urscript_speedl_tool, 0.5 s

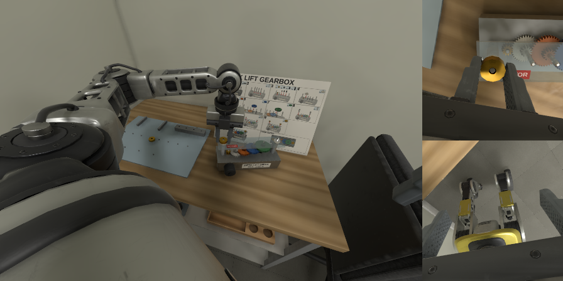R 254 144 30, 0 100 0, 71 0 -71, 110. L 44 337 370, 0 100 0, 99 0 -15, 28. Base. Head 45 43. Camera 467, 0 68 73, 100 0 0

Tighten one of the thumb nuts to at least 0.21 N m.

speedl(in_tool([0.000, 0.000, 0.000, 0.00, 0.00, 0.00]), a=5) # right
rq_move(0) # right
speedl(in_tool([0.001, 0.000, 0.001, 0.00, 0.00, 2.01]), a=5) # left
rq_move(210) # left
set_base([0.000, 0.000, 0.000])
set_head([0.00, 0.00])
